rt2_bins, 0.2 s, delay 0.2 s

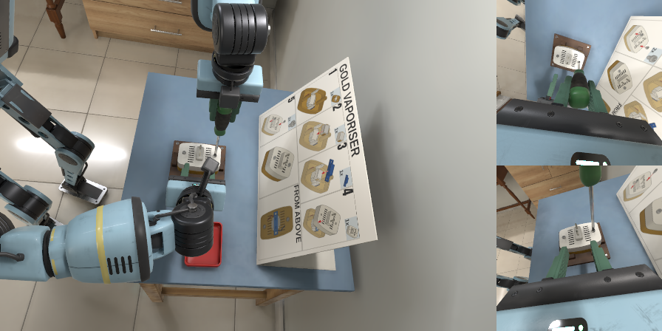R 569 47 94, -30 76 -58, 93 36 0, 42. L 579 123 220, 0 -1 -100, 91 42 0, 29. Camera 689 -266 758, -3 49 -87, 91 38 18

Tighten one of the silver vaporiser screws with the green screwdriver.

0 128 128 128 128 128 128 158 129 127 128 128 128 40 254
